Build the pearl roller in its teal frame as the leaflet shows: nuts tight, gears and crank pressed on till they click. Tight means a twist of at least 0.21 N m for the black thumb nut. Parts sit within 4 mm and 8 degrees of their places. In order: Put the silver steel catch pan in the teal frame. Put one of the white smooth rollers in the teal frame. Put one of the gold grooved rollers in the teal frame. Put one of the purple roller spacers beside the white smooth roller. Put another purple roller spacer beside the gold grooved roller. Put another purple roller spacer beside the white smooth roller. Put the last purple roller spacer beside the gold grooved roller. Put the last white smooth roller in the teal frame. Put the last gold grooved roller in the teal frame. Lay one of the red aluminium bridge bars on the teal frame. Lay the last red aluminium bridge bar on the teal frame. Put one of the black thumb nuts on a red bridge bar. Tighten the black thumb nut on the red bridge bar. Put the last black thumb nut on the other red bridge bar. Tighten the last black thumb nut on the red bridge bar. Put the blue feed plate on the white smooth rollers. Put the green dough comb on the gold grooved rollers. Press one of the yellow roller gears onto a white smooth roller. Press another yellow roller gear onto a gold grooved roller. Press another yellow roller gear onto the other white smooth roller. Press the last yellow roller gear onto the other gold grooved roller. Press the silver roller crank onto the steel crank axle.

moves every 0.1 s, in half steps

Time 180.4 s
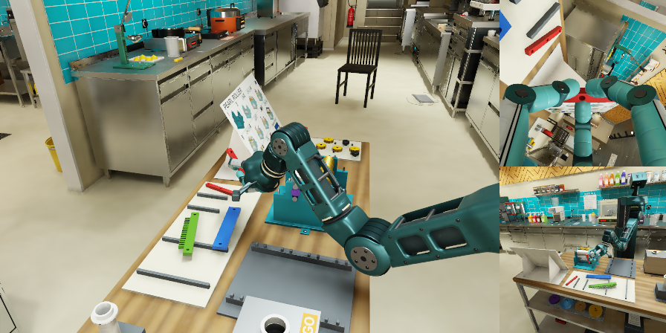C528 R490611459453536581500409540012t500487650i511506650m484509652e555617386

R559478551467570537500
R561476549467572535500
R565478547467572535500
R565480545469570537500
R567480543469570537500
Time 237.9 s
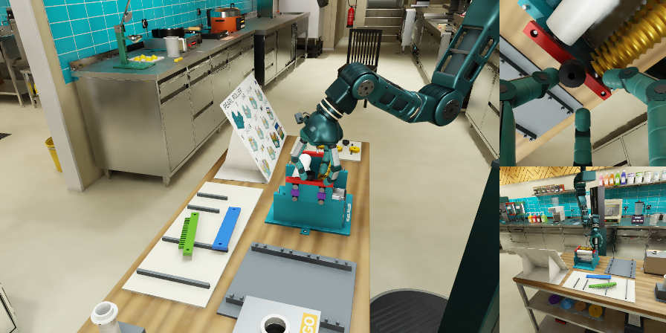C528 R538609444500600499600500497051t500464654i528516653m472516652e614574466

R496502530
R504500528t500500499
R510498522t500503499
R515500519t500505499
R521500514t500506499
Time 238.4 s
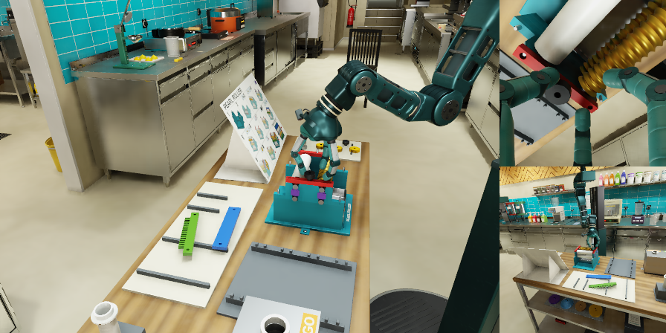C528 R539609450499600499600501497051t500464653i528516653m472516652e616575469

R524500507t500506499
R527500499t500506498
R527500487t500506498
R523500479t500506498
R514500472
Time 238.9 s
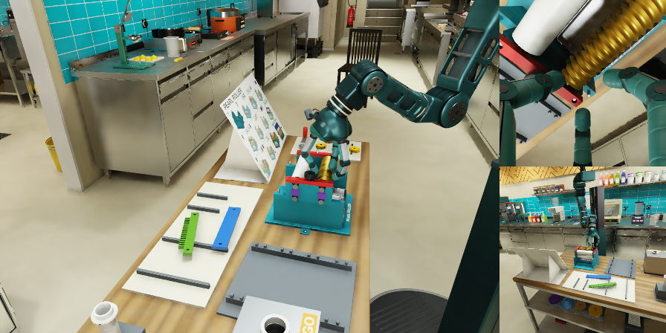C528 R545609449499600500600501496046t500471651i528516653m472516652e620577469

R505500468
R496502468t500499501
R487502473t500497501
R480500479t500495502
R475500488t500493502
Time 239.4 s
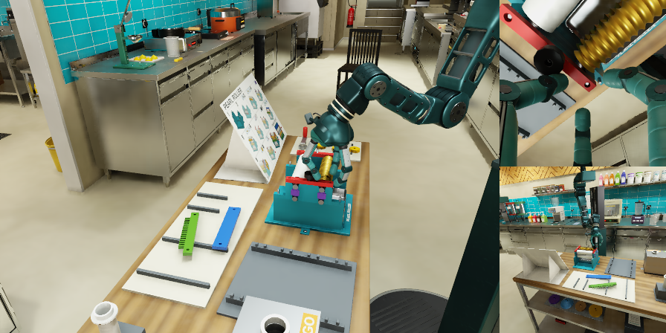C528 R544609442500600499600500497044t500473651i528516653m472516652e618575466

R471500497t500492502
R474500503t500492502
Rt500491502
Rt500492502
hold
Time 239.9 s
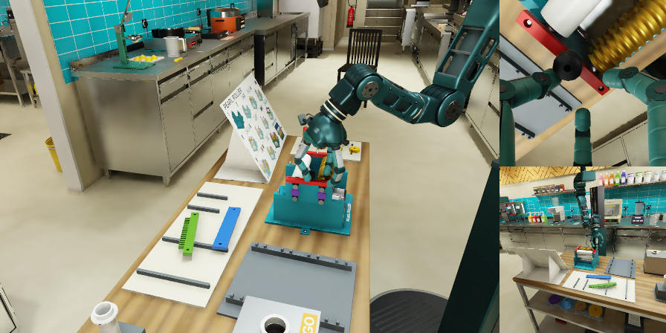C528 R540609442500600499600500497050t500466653i528516653m472516652e615574465

hold
hold
R491500509t500499500
R483500518t500501500
R484500525
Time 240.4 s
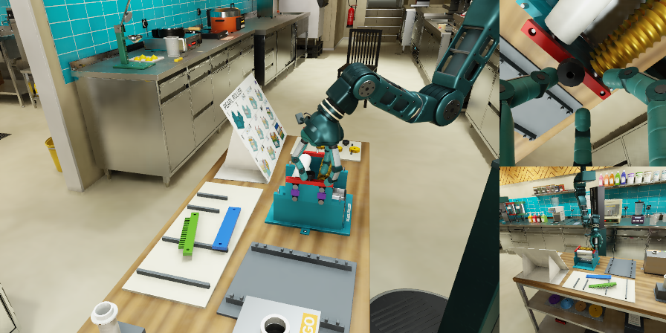C528 R538609443499600499600501497051t500464653i528516653m472516652e614574466

R492500527t500502500
R499500528
R508500527t500503499
R515500524t500504499
R518500517t500505499
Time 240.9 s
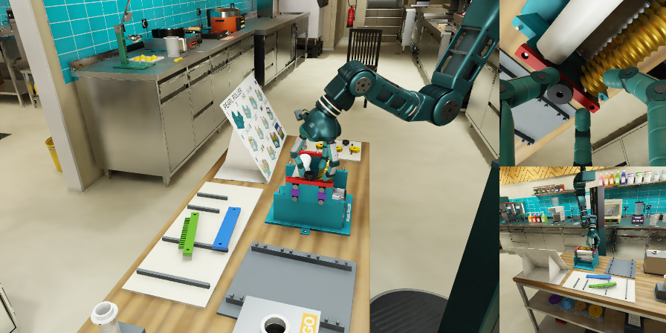C528 R539609450499600499600501497051t500464653i528516653m472516652e615575468

R524502510t500505499
R528502501t500506499
R527500492t500506498
R524500482t500506498
R518500474
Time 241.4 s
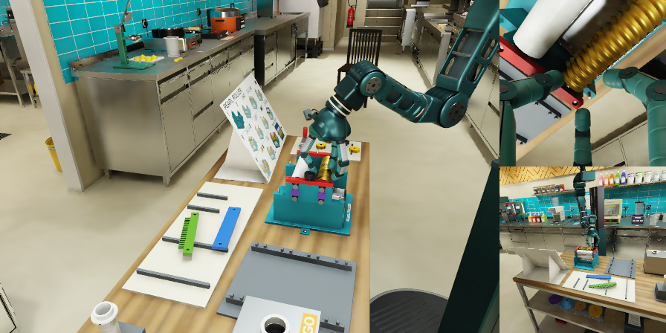C528 R545609450499600500600501496046t500471651i528516653m472516652e620577469

R510500467
R501500468
R491500471t500497501
R482500476t500496502
R477500483t500495502
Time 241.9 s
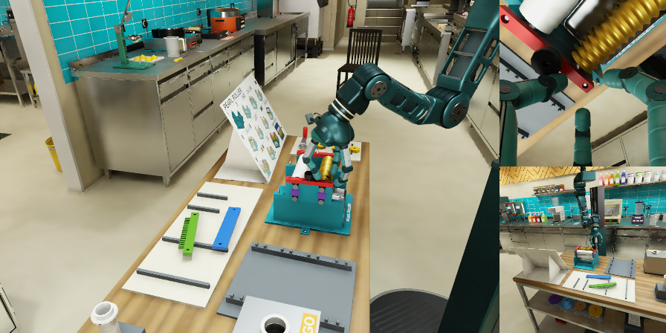C528 R545609443500600500600500497044t500474651i528516653m472516652e619576467

R473500492t500493502
R470500500t500491502
R472500511t500490502
R475500521t500491502
R481500528t500493502
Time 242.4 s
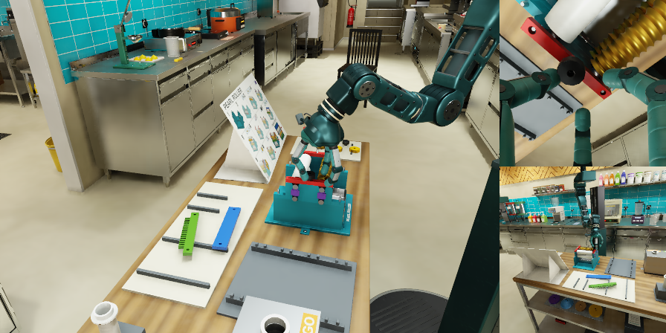C528 R538609443500600499600500497050t500465653i528516653m472516652e614574466

R491500530
R502500529
R506500524t500503499
R512500518t500505499
R518500516t500506499
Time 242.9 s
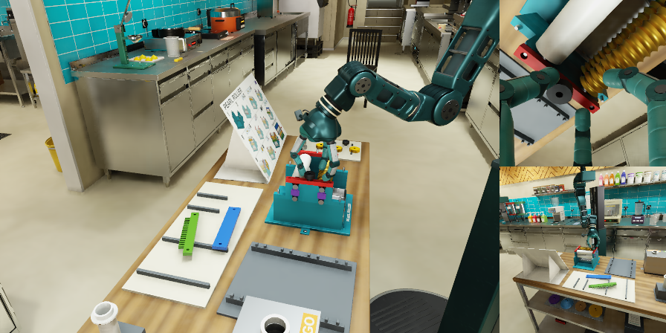C528 R539609450499600499600501497051t500464653i528516653m472516652e615575468

R524500510t500506499
R527502504
R527500492t500506498
R525500484t500506498
R518500474
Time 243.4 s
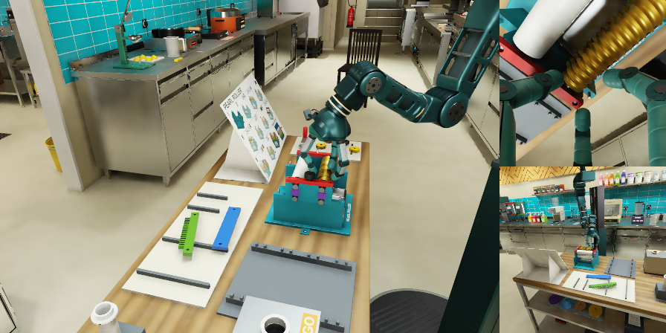C528 R545609450499600500600501496046t500470651i528516653m472516652e620577469

R510500467t500503499
R500502466
R491502471t500498501
R483500477t500496502
R480498484t500494502
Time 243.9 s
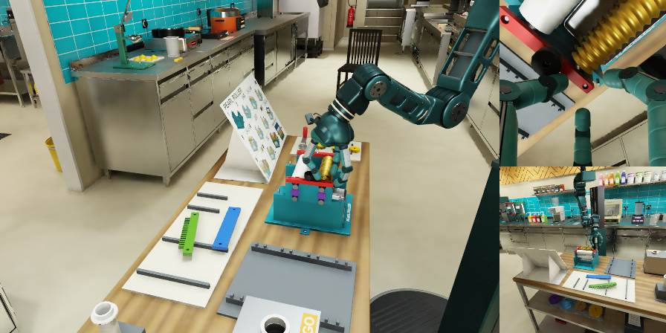C528 R544609443500600500600500497044t500474651i528516653m472516652e619576467

R475500491t500492503
R470500500t500491503
R469500510t500490503
R475502521t500491502
R483502527t500493501
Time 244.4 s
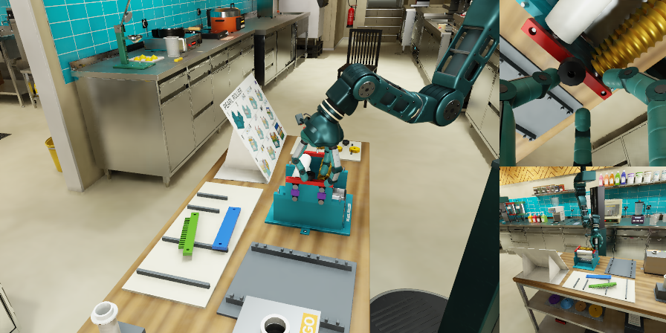C528 R538609443500600499600500497050t500465654i528516653m472516652e614574466

R493500529
R502500529
R506500524t500503499
R512500518t500505499
R518500516t500506499
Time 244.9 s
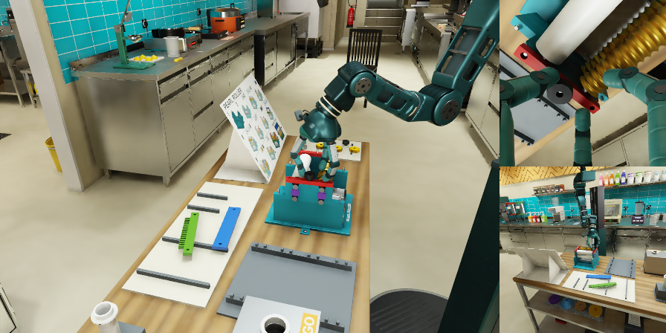C528 R539609450499600499600501497051t500464653i528516653m472516652e615575468

R524500510t500506499
R527502504
R528500494t500507498
R527500483
R518500474t500506498
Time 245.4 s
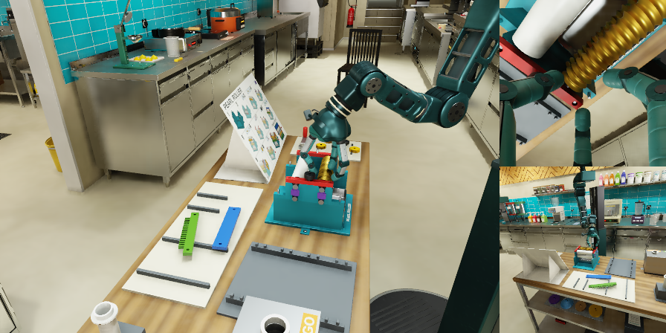C528 R545609450499600500600501496046t500471652i528516653m472516652e620577469

R508500468
R499500469t500499500
R491500471t500497501
R485500476t500496502
R479500482t500494502
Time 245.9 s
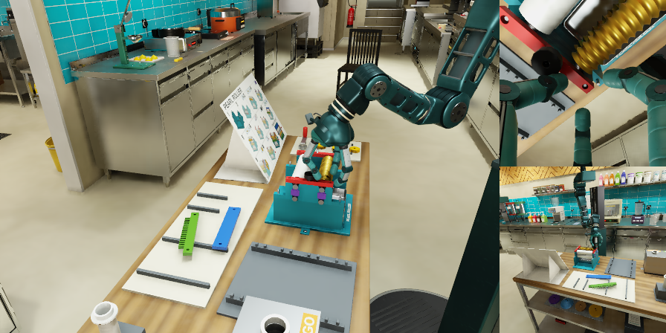C528 R544609443500600500600500497044t500474651i528516653m472516652e619576467

R475502491t500493502
R471502497t500492502
R479500503t500490503
R488500507
Rt500493502
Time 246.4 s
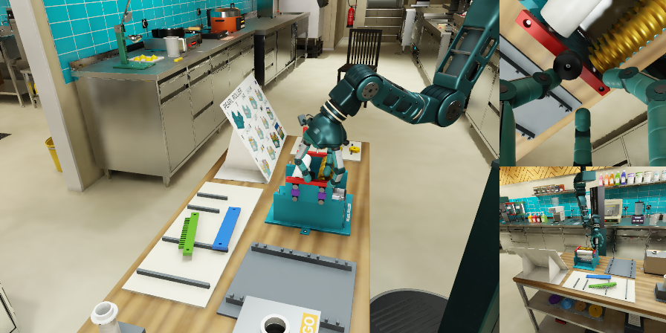C528 R540609442500600499600500497049t500466653i528516653m472516652e615574465

hold
Rt500497500
Rt500499500
R496502505
R489502513t500501500
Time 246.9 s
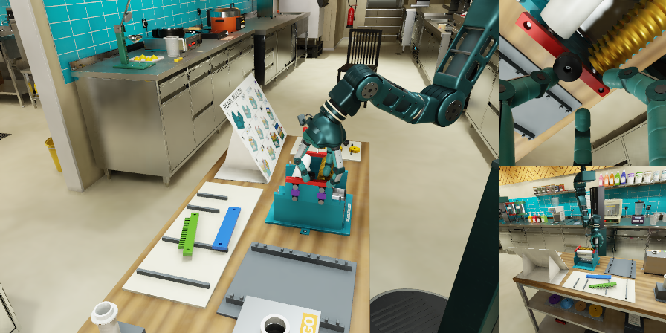C528 R539610442499600499600501497050t500464653i528516653m472516652e615574466

R485500519t500501499
R488500525t500502499
R495500528
R502500529t500503499
R512500526t500504499
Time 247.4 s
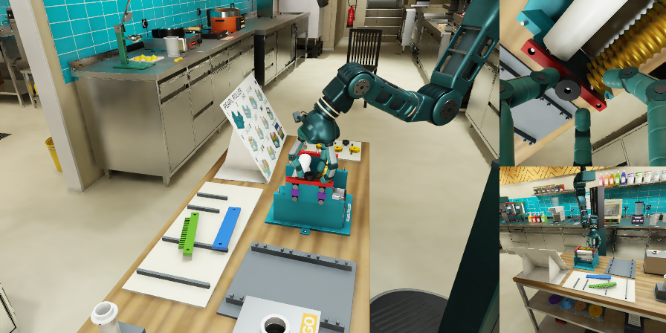C528 R537609448499600499600501497050t500464653i528516653m472516652e614574467

R519500522
R522500515t500505499
R526500506t500505499
R528500496t500506499
R526500488
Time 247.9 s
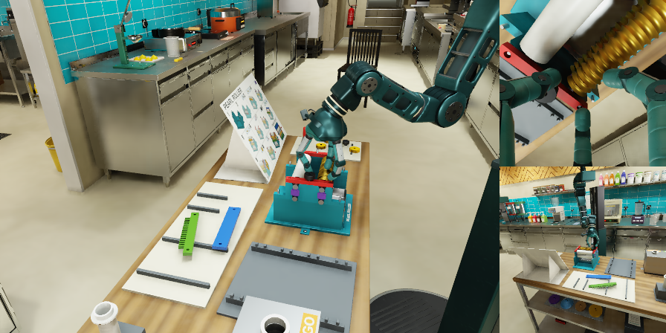C528 R543610451499600500600501496049t500467653i528516653m472516652e619576470

R521500480t500506499
R514500472
R508500464
R499500464t500499501
R489500472t500497501
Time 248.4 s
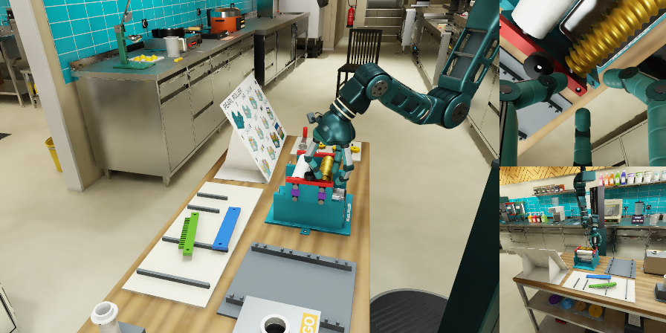C528 R545610444499600500600501497045t500473652i528516653m472516652e620576468

R480500479t500495501
R475500488t500495501
R473500496t500493502
R472500506t500491502
R474500514t500492502
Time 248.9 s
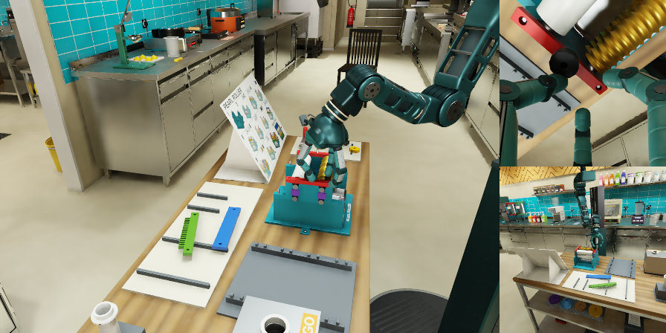C528 R540609441500600499600500497044t500474651i528516653m472516652e616574465

R476500522t500490502
R480500531t500488503
R485500535t500486503
Rt500484504
R486500533t500483504
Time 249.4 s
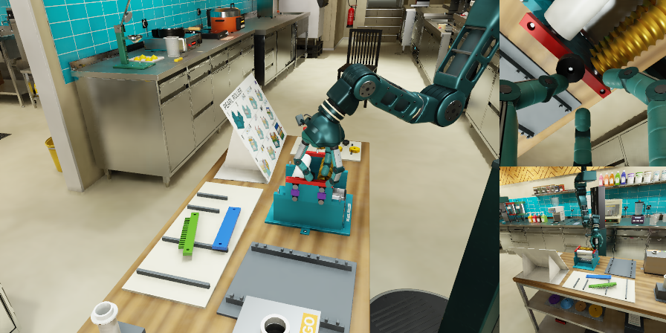C528 R539609442500600498600500499044t500475651i528516653m472516652e614574466

R487502534t500482504
R487502534t500481504
Rt500481504
R491504521t500499500i495497500m503498501
R490502503t500505498
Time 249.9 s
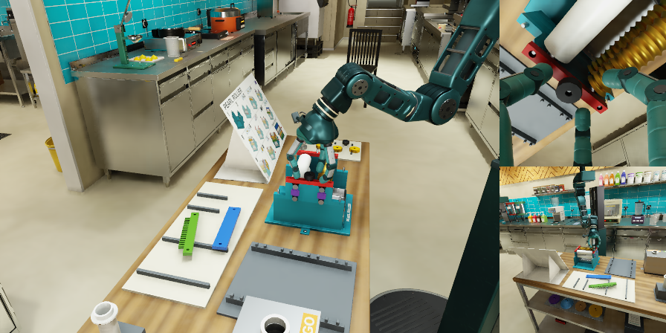C528 R536610448500600499600500497052t500458654i527515653m473516653e614574467

R487500493m504498500
R484500491t500504499i499499500
R484500495t500506498i496498498m505497498
Rt500502500i498499500m502499500
R497502506t500506500m502499500
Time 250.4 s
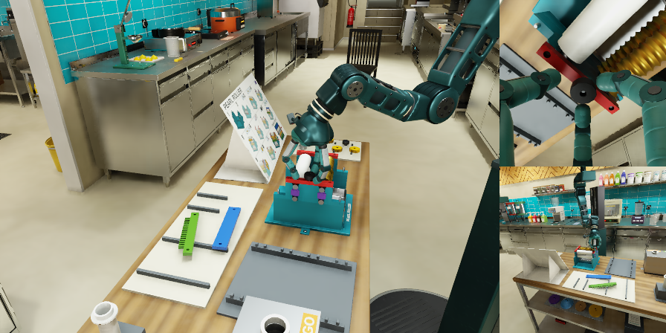C528 R533610446500600499600500497040t500465652i522513652m478513652e611572466

Rt500506501i501501501m499501501
Rt500504499i495497498m505497498
Rt500501500i499500500m501500500
Rt500504500
R500500500t500505499i497498499m503498499
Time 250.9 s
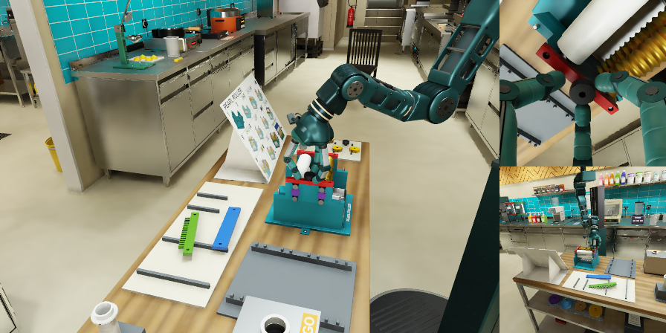C528 R533610446499600500600501497034t500472652i521512652m479512652e611572466

R500500500t500501500i502501501m499501501
Rt500502500
hold
Ri501501500
Ri498499500m502499500
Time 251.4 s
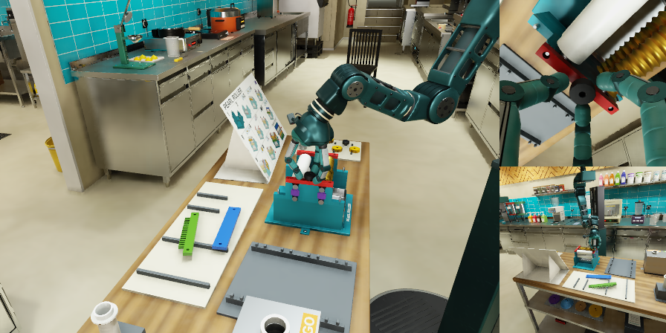C528 R533610446499600499600501497033t500475652i522513653m478512653e611572466

Rt500504500i495497500m505497500
Rt500504500
Rt500504500i495497500m505497500
Rt500504500i499499499m505497499
Rt500501500i498499499m501499499
Rt500507497i489494495m509495495
Rt500513494i481489490m517490491
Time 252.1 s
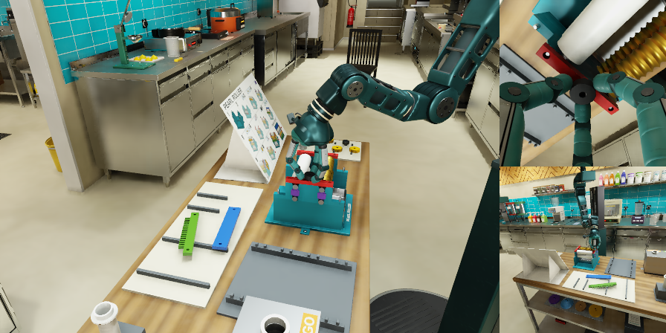C528 R533610446499600499600501497024t500479653i518510653m484509652e611572466

R500500500500504500500t500514493i480488489m518490490
R500498500500528500500
R502498499500556500500
R499498498500574500500t500514494i481489489m519489489
R499498498500578500500t500516492i479488487m521488487
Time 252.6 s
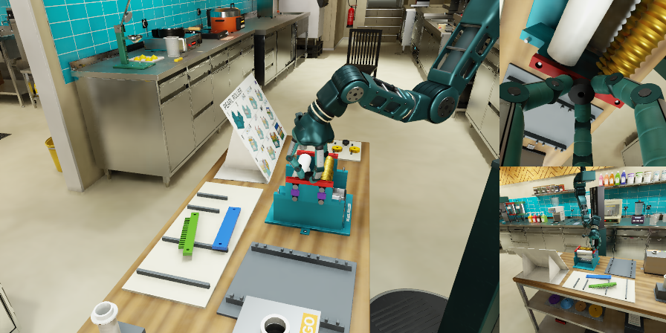C528 R534610446500600499593500464021t500480652i516509652m485509652e609571464

R498498501500578500500t500519491i477486485m522487486
R499498503500578500500t500520489i476486484m522487485
R499498503500580500500
R499498503500576500500t500520490i477486485
R499498503500552500500
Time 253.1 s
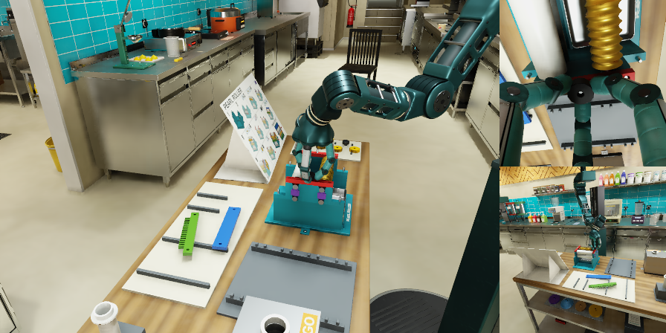C528 R533610446499600499550500413020t500479652i515509652m486508652e602565458

R500498504502524499500
hold
Ri479486486
R501500502500500500500
Ri479486486m521486485
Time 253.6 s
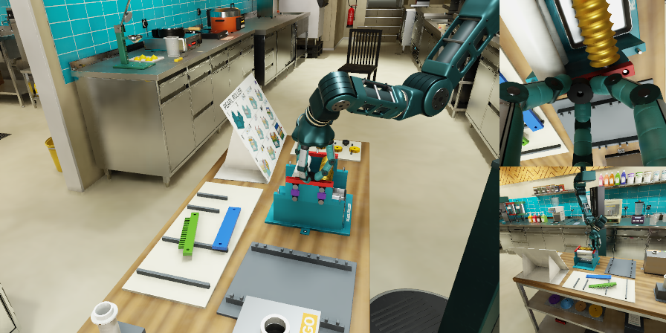C528 R533610446499600501542501409020t500479652i515508652m486508652e601564457

Ri479486486m521486485
Ri479486486m521486485
Rt500519491i481487488m519487488
R500498504t500509496i491494495m509494495
R499498507497504499500t500499500i500500501m500500501
R499498507497506499500i501500500m499500500
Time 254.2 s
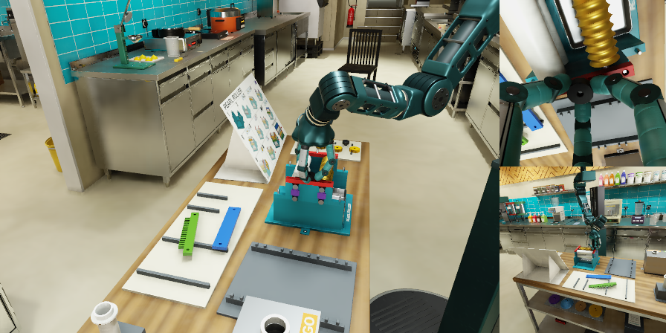C528 R533610446499600500542500409023t500477652i516509652m484509653e601564457

Rt500498500i501501500m499501500
Rt500498500i502501499m499500499
Rt500497500i502501499m499501499
Rt500499500i502501499m499500498
hold
hold
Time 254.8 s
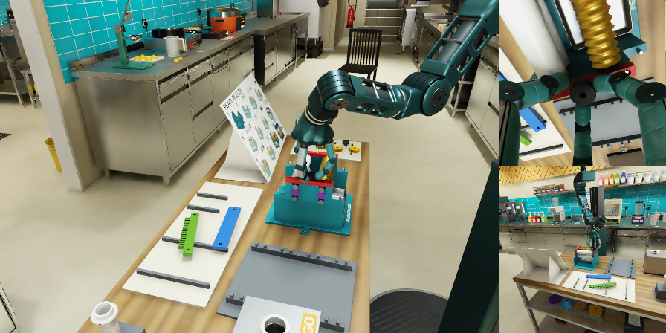C528 R533610446499600500540500409029t500475652i519511651m481511651e600564457

hold
hold
R500478500t500498500i504502501m496502500
R498456508500502500500t500497500i504503501m495503501
R489452538499510503500m495503501
R481466574498518505500m497501501
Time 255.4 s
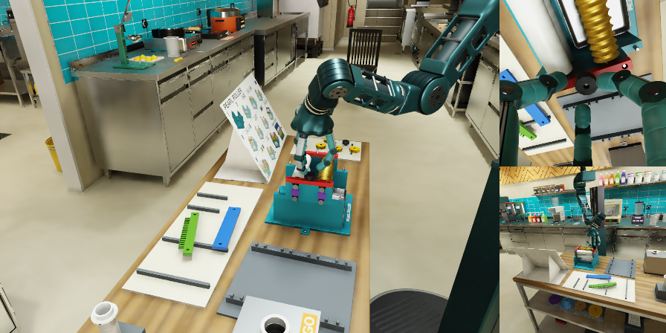C528 R532603449498600499538500407037t500473652i522513652m477513652e599563458

R478484603497520506500i502501500
R480498618497520504500
R485508624499520503500
R493512625500520504500
R504514621500522504500
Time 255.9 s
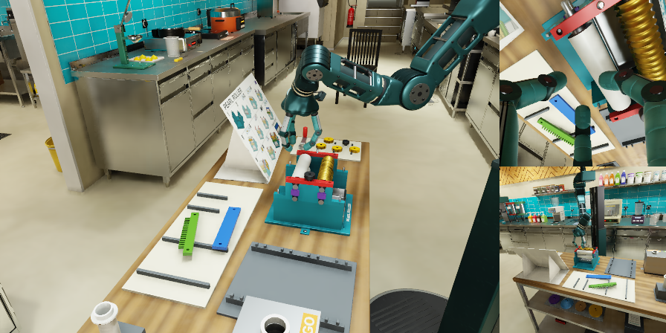C528 R528603479494600498520499402039t500472652i524514652m476514652e597565472

R511516621502522504500
R522522620503522501500
R528526619503520501500
R537528614503522501500
R544530610503522501500
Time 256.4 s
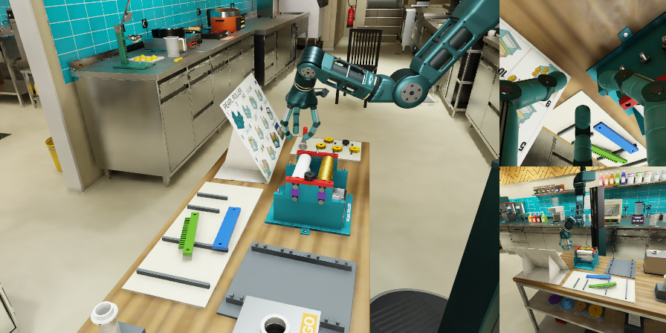C528 R534609510493600500501500400039t500472652i524514652m476514652e602568485

R551528607502522499500
R557528605503522496500
R564526602503522496500
R570528599503524496500
R574526594501524497500
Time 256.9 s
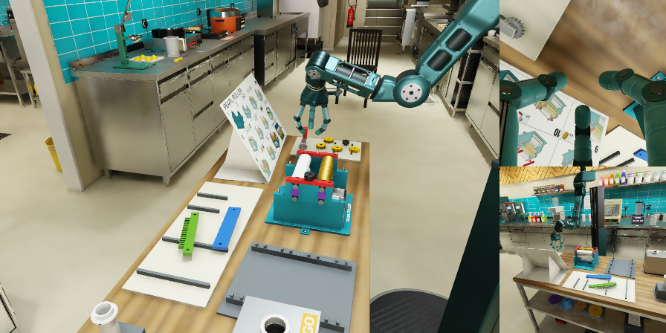C528 R550616538495600502481501402039t500472652i524514652m476514652e609571495

R579524591501522497500
R584522588502522495500
R587520585502522495500
R592522577500522496500
R594524572498520496500
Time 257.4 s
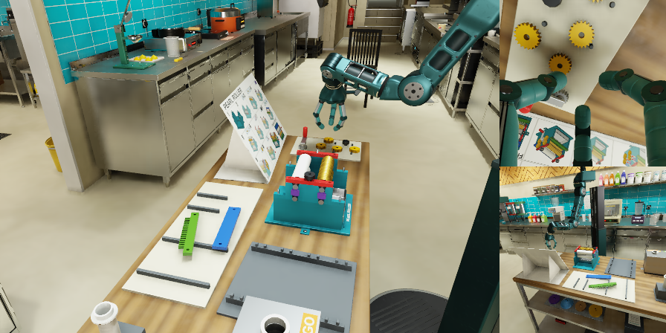C528 R572622560499600503461502408039t500472652i524514652m476514652e618573503

R587526564498520496500
R576528552499518498500
R559532536499514498500
R541532521497510499500
R522520511500506500500
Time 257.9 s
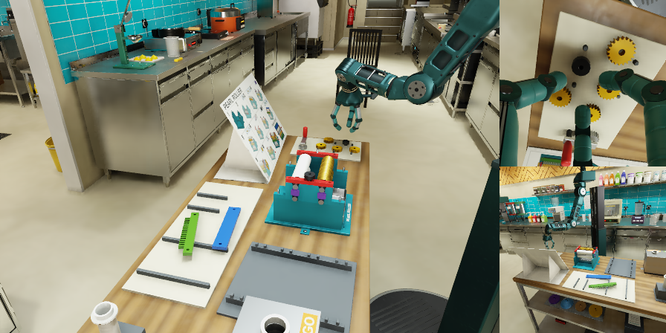C528 R590630572500600500449500414039t500472652i524514652m476514652e624574507

hold
hold
R499498498500500500500
R499502498
R496520500
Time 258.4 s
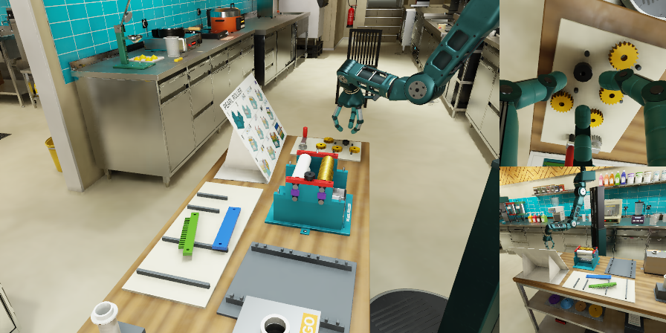C528 R591631572500600500448500415039t500472652i524514652m476514652e625574507

R493540499
R495552498
R497552499
R497542499
R498530501
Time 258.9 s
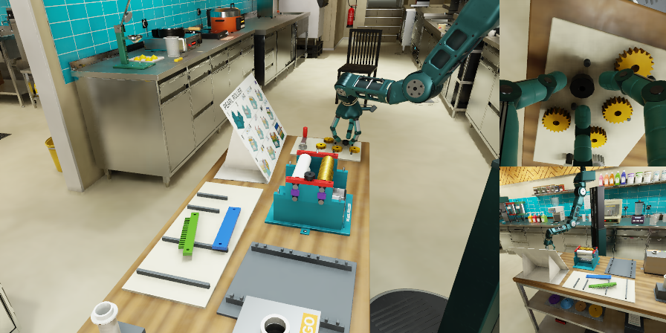C528 R590642572500600500448500415039t500472652i524514652m476514652e623573508

R500516500
hold
hold
hold
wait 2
R499500503
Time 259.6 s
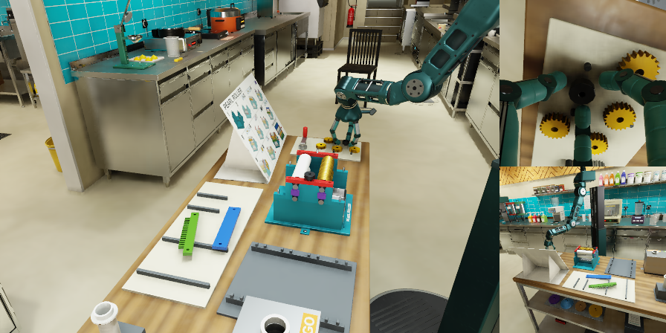C528 R590644572500600500448500415039t500472652i524514652m476514652e623573508

hold
R498500501500502500500
R500500500
hold
Rt500503500i498499500m502499500
Rt500505500i496498500m504498500
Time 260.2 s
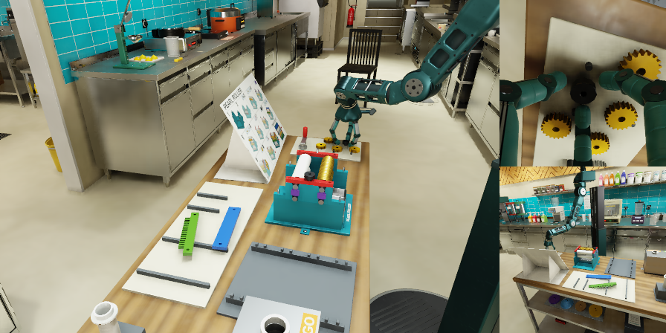C528 R590644572500600500447500415039t500473652i524514652m476514652e623572509

hold
Rt500505500i496498500m504498500
Rt500505500i496498500m504498500
Rt500505500i496498500m504498500
Rt500505500i496498500m504498500
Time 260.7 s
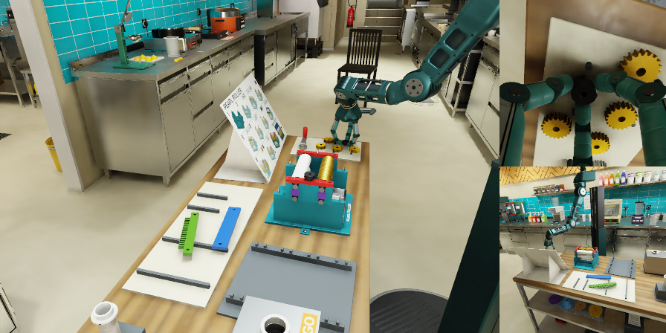C528 R590644573500600500447500415025t500480653i519511653m481511652e623572509

Rt500500499i499500500m504498500
Rt500501499i499499499m501499499
Rt500505498i493496497m506497497
Rt500510496i488493494m510494494
Rt500510496i487492494m511494495
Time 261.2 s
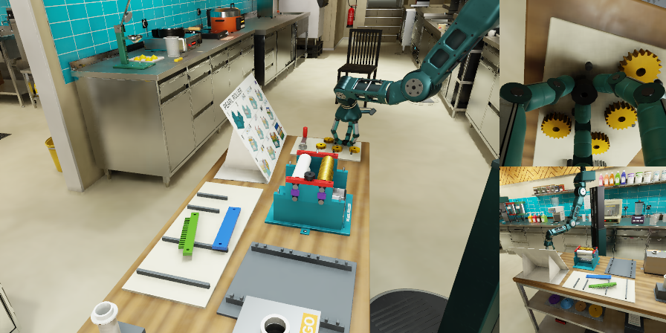C528 R590644572500600500447500415022t500482652i518510652m483510652e623572509

hold
hold
Rt500509496m511494495
Ri487492494
hold
hold
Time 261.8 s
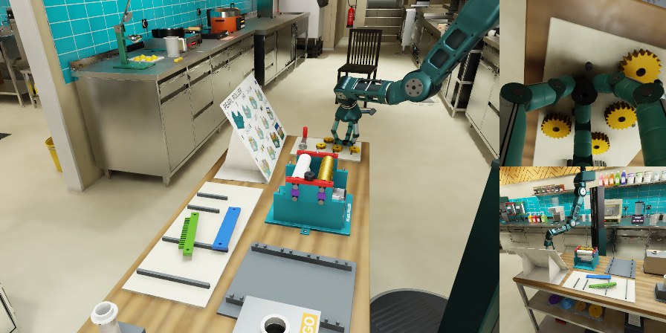C528 R590644572500600500447500415021t500482652i518510652m484509652e623572509

R499476498500496500500
R493450492500492500500t500510496i487492493m511494494
R474438473500476500500i486492493m512493494
R453436451500460500500i486491493
R439442429499452498500
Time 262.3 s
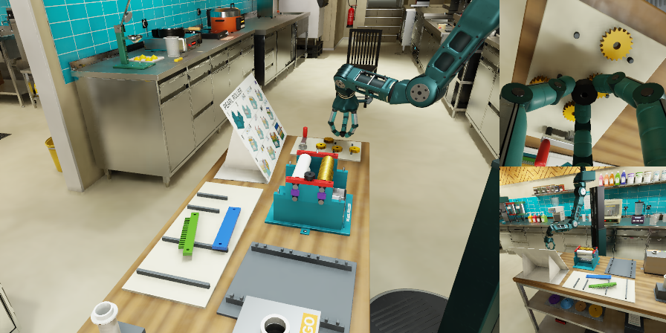C528 R583631565500600501466501406021t500482652i518510652m484509652e624575504

R429446416499452498500
R427452408498452501500
R430456404496452502500
R434456399496454502500
R437456397496454502500
